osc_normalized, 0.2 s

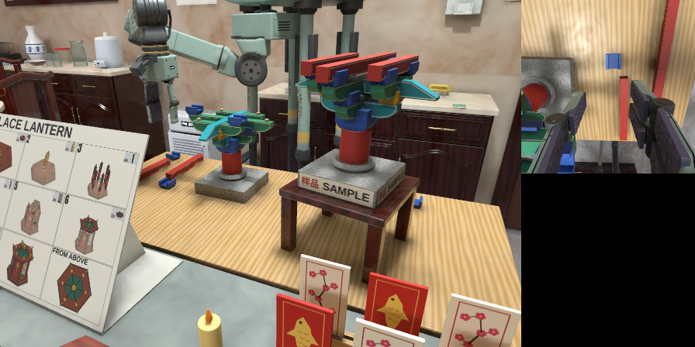R 638 125 203, -1 0 -100, 39 -92 -1, 47. Base. Camera 1069 962 421, -62 -68 -39, -73 68 -2

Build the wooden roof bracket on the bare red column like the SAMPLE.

[0.048, -0.020, -0.275, -0.007, -0.001, 0.010, 0.22, 0.000, 0.000, 0.000]
